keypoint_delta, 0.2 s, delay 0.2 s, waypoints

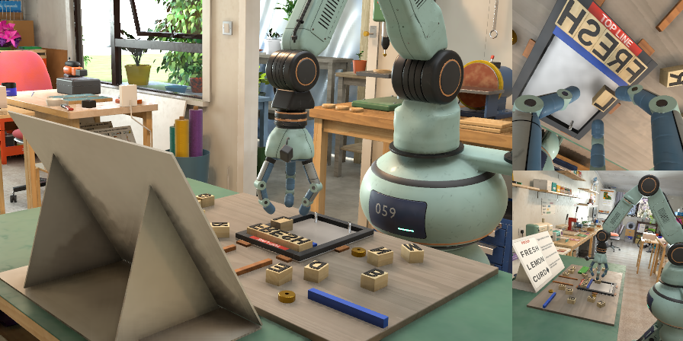R 66 340 1159, 0 100 -2, -80 1 60, 53, tips 0 -34 146, 30 17 147, -30 18 146. Base. Camera 412, 0 23 97, 100 -2 0

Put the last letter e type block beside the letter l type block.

R494491474510501528495501475t500500500i500500500m500500500 B499500500
